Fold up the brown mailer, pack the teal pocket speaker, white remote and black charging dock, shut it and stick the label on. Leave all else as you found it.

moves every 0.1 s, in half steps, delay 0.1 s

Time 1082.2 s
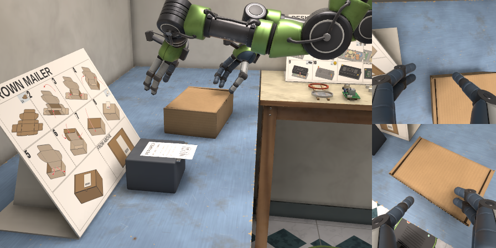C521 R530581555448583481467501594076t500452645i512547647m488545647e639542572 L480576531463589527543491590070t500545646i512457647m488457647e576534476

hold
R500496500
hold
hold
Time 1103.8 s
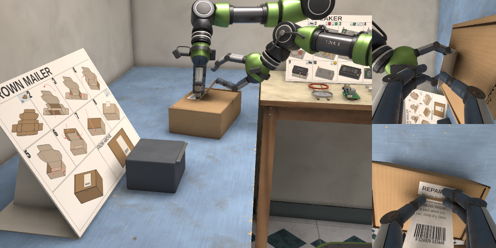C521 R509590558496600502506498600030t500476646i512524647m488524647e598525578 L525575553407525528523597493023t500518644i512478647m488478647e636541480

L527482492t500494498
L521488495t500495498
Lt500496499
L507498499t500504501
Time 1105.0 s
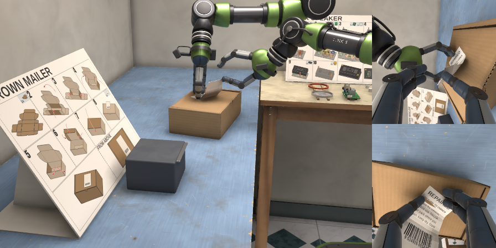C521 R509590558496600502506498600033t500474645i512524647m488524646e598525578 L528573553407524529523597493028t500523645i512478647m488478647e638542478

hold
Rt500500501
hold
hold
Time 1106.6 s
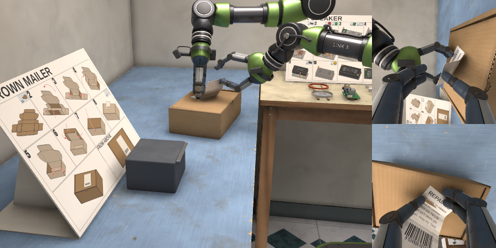C521 R509590558496600502506498600032t500475645i512524647m488524646e598525578 L526574550413524542521597489028t500523645i512478647m488478647e639542475

L499504497499506497500
L497508494497512494500
Rm500499501 L493514487494522490500
L491518484492528485500
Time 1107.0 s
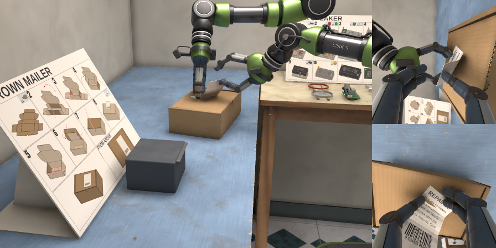C521 R509590558495600503506498600032t500474646i512524647m488524647e598525577 L526576549417528548524596486028t500523645i512478647m488478647e639542475

L491520484489534483500
L492518485485536481500
Rt500502500 L494518486484536480500
L498518487484534480500
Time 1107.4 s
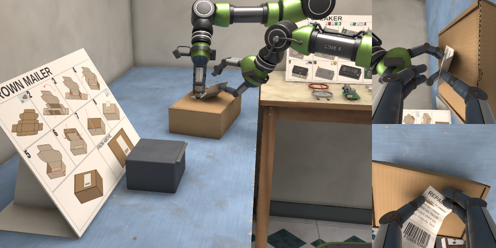C521 R509590558496600503506497600032t500474646i512524647m488523647e598525577 L525580547431540561530591473028t500523645i512478647m488478647e635541476

Rt500503500 L498516490484528483500
L499514493487522486500
L499508497491514491500
hold
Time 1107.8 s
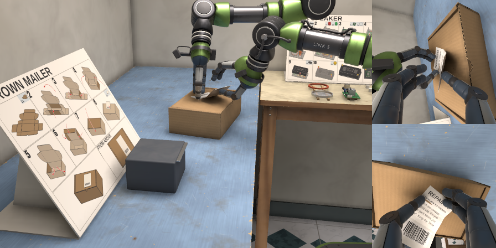C521 R509590558496600503506497600032t500474646i512524647m488524647e598525577 L525582546442549565532587463028t500523645i512478647m488478647e629540478

L500500500
Rm500500499
Rt500503500
hold
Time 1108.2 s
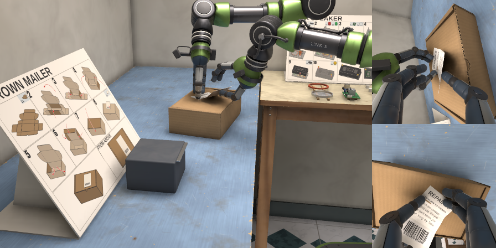C521 R509591558496600502506498600031t500475645i512524647m488523646e598525577 L525582545443550565533587462028t500523645i512478647m488478647e629540478

Rt500503500 L500502500t500499500i500502500m500502500
Rm500500501 L503504499t500490497i500508497m500509497
L504506497t500496500i500505500m500505500
L504508497t500497501i500504500m500504500
Rm500501500 L504508497t500499502i500502501m500502501
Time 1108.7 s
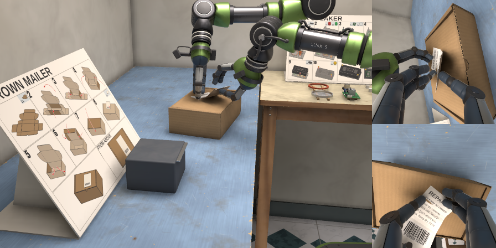C521 R509590558495600502506498600031t500475645i512524647m488523646e598525577 L525583545443550565533587462017t500518645i512484646m488484646e629540478

Rt500502500 L503510499t500497501i500504501m500504501
L503508499t500495500m500504500
L503508499t500495500i500505500m500505500
Rm500501501 L501506498t500495500i500506500m500506500
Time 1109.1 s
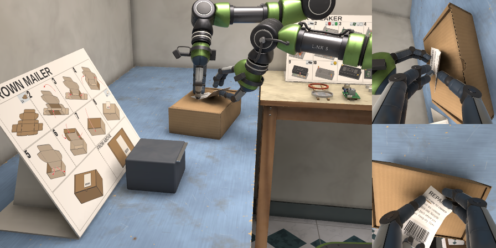C521 R509591558495600502506498600031t500475645i512524647m488523646e598525577 L526585545443550565533587462007t500513646i512488647m488489647e629540478

Lt500495500i500506500m500505500
L500502500t500495500i500505500m500505500
Lt500495500i500505500m500505500
Rm500502501 Lt500493497i500506498m500506498
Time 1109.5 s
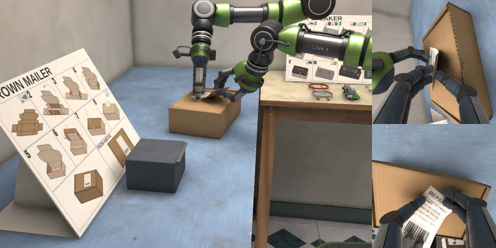C521 R509590558495600502506498600031t500475645i512524647m488523646e598525577 L525585545443550565533587462000t500509646i512493647m488493647e629540478

Lt500483491i500514493m500514493
Lt500474483i500521488m500521488
Lt500474482i500522487m500521487
Lt500474483i500522488m500522488
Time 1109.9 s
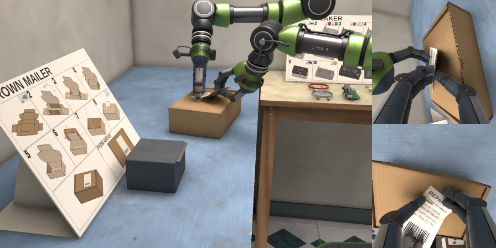C521 R509590558496600503506498600031t500475645i512524647m488523646e598525577 L525585545443550565533587462000t500506644i512495646m488495646e629540478

Rm500503501
R504510505 Lt500475485
R504500505t500501501
R504488505
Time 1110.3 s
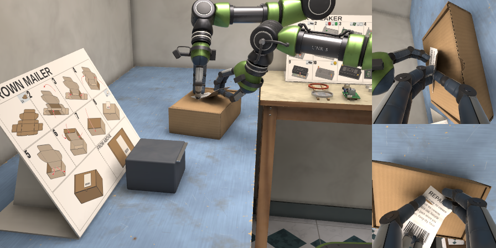C521 R509590558496600503506497600032t500475646i512524647m488524647e598525577 L525585545443550565533587462000t500506644i512495646m488495646e629540478

R503474504
R503462504t500505500i500495500m500495500
R505466516502508501500t500508497i500495498m500493498
R509478534500516500500t500503499i500497500m500495499
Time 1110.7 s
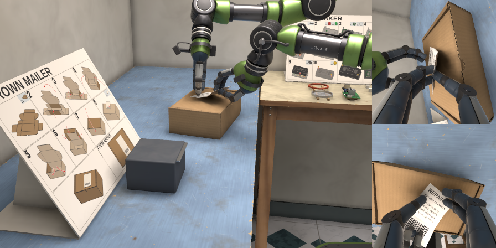C521 R509586560496600504508497600022t500481645i512520646m488521646e599526578 L525585545443550565533587462000t500506644i512495646m488495646e630540478

R510490549501524498500i500499500m500497500
R509496555501526498500t500502501i500498501m500497501
R509500555501526498500t500504500i500496500m500495500
R511504556503526499500i500495500
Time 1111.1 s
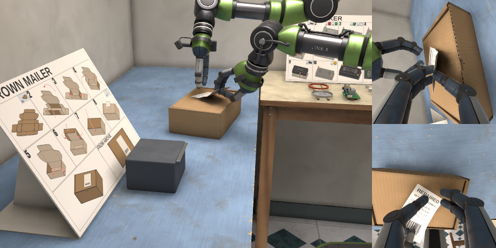C521 R510585567497600504520496598018t500483645i512518647m488518647e602528580 L525585545443550565533587462000t500506644i512495646m488495646e630540478

R511506556503526499500t500506498i500495498m500494498
R510506553503526499500t500501500i500498500m500498500
R507516538t500504499i500497499m500496499
R505528521500510500500t500498501i500500501m500501501 L502498501
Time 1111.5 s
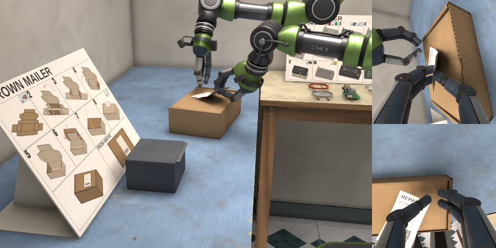C521 R512587576499600506534495594009t500487644i512514646m488513646e605530583 L525585545443550565533587462000t500506644i512495646m488495646e630540478

R502532508 L499494502498500499500
R502528501 L497490505
R501516498 L493482510497500496500
L491476513496500495500
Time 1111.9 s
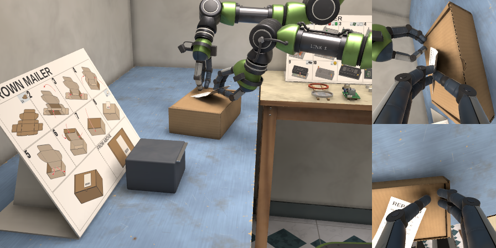C521 R512591577498600505535496594011t500486645i512514647m488514647e605530583 L525584546443551565533586462000t500506644i512495646m488495646e628540478

Rt500498501 L487474516
L487474516
Rt500497502 L485472515500500500500
L488472514504500502500
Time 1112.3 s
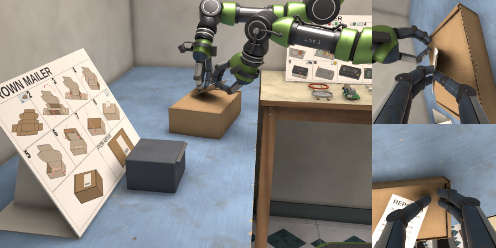C521 R512591577498600505535496594011t500486645i512514647m488514647e605530583 L522579548444553564535585460000t500506644i512495646m488495646e625539481

Rt500496502 L488470514506500506500
L489470512508500506500
Rt500495502 L492468511509500509500
L494468508510500510500
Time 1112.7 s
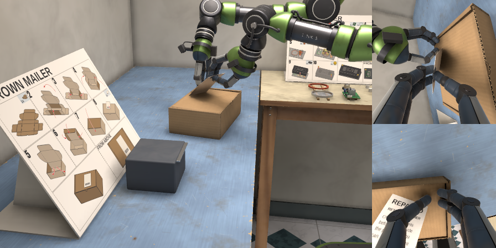C521 R512591577498600505535496594011t500486645i512514647m488514647e605530583 L520574551442548566532588464000t500506644i512495646m488495646e624539481

L495468504512500511500
Rt500494502 L497468501514500512500
L500472500512500511500
L500478500509500509500
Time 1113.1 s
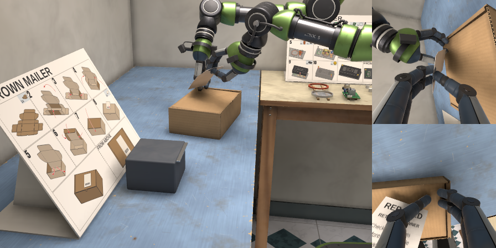C521 R512591577498600505535496594011t500486645i512514647m488514647e605530583 L520569551440539569526592470000t500506644i512495646m488495646e626539480

Rt500494503 L500486500506500506500
L500492500
R503508499t500493503 Lt500476486i500522488m500522488
hold
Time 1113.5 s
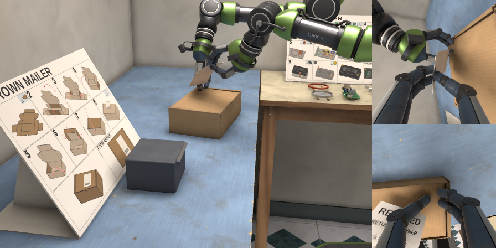C521 R512590577498600505535496594011t500486645i512514647m488514647e605530583 L520568551439537570524593472000t500506644i512495646m488495646e627540479

hold
R503496499
R504480500t500489502i500504500m500504500
R510462515500490500500t500481501i500509500m500510500
R521448529500480500500t500488499i500509500
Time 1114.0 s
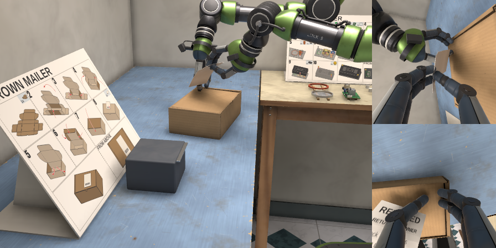C521 R512587578498600505533496594031t500472647i512520647m488520647e606530584 L519568551439537570525593472000t500506644i512495646m488495646e627540479

R533444545499472502500t500498498
R543450548499468502500t500504499
R543462543499470502500t500505499 L506498501500494500500
R537474533500476500500 L507498504500486500500
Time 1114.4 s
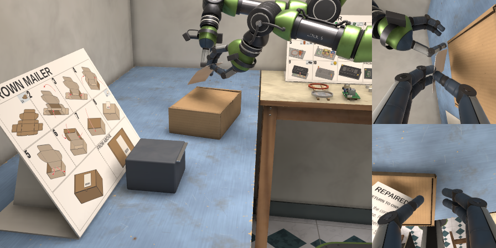C521 R518580585496600504518497598033t500473646i512524647m488524647e609531586 L520568551439537570525593472000t500506644i512495646m488495646e627540479

R524484519500486500500 L508500506500474500500
L509500509500464500500
L512500511500460500500
L514498512500458500500
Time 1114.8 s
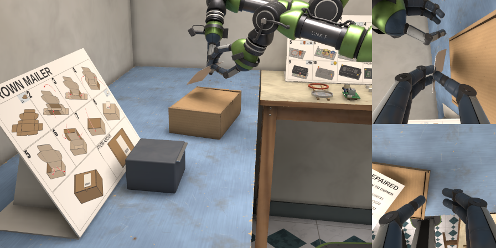C521 R521578587496600504512497599032t500475645i512524647m488524647e610532587 L521568553428537558529593477000t500506644i512495646m488495646e630540480

R503498499 L514498512500458500500
L512498511500458500500
L510498510499464502500
L507498508499470502500
